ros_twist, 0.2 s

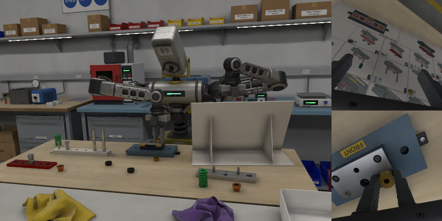R 310 -38 76, 0 0 -100, 24 97 0, 25. L 270 300 207, 0 0 -100, -33 95 0, 110. Base. Camera 1576 312 467, -95 -23 -19, -23 97 -4

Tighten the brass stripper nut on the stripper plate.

right_twist: {linear: {x: 0.000, y: 0.000, z: 0.000}, angular: {x: 0.00, y: 0.00, z: -1.78}}
right_gripper: {position: 0.000}
left_twist: {linear: {x: 0.000, y: 0.000, z: 0.000}, angular: {x: 0.00, y: 0.00, z: 0.00}}
left_gripper: {position: 0.110}
cmd_vel: {linear: {x: 0.000, y: 0.000}, angular: {z: 0.00}}
